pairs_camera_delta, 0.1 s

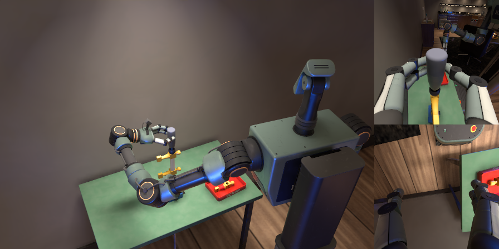R 464 187 1805, 0 78 62, -95 20 -25, 126, tips 0 -75 146, 12 74 147, -12 74 147. L -73 48 1561, 90 0 43, 34 59 -73, 28, tips 0 22 144, 12 -23 146, -12 -24 146. Base. Camera 1422, 0 -78 -62

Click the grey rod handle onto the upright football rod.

R: position x=+0 y=+0 z=+0 | L: position x=+0 y=+8 z=+6 rotation rx=-0.4 ry=-0.2 rz=+0.2 grip=-15 thumb thumb_x=+0 thumb_y=-36 thumb_z=-20 index index_x=+0 index_y=+30 index_z=-13 middle middle_x=+0 middle_y=+31 middle_z=-13 | base forward=+0 left=+0 turn_left=+0.0
